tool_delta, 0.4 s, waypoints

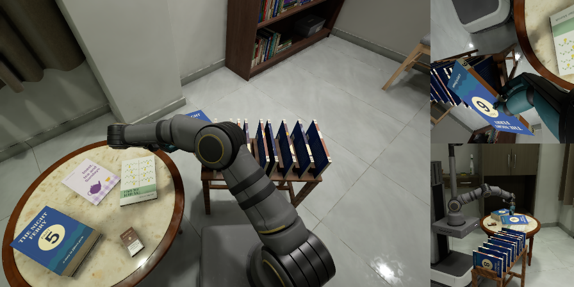R -106 560 442, 83 7 55, -6 100 -4, 6, tips 12 30 104, 19 48 105, 5 49 105. Base. Camera 1235, 0 80 60, 100 0 0

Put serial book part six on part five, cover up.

R500500499500500500494t502521491i499489496m500492497 B472593618
